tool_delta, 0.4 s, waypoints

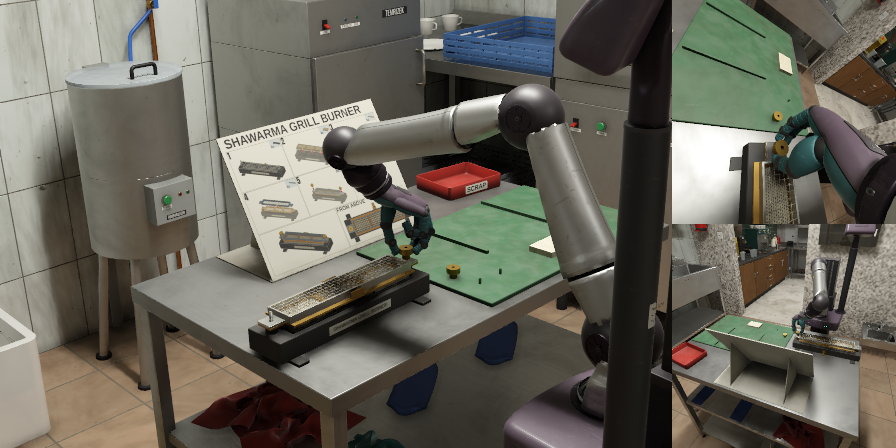R 99 659 1579, 0 100 0, 96 0 26, 21, tips 15 27 124, 24 62 126, 7 65 126, -10 40 66, -22 39 60. Base. Camera 751, -2 36 93, 100 5 0

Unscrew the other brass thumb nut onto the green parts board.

R499499500500500448482t501514496i499493497m500493497r500500497l501500497 B500500500
